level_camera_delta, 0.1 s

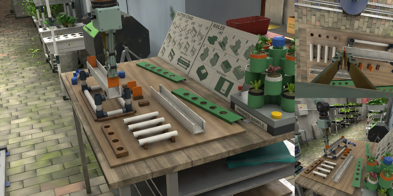R -161 411 1235, 0 100 0, -35 0 94, 3. Base. Camera 628, -3 39 92, 100 7 0

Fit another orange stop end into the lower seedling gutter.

R500505500500500500497
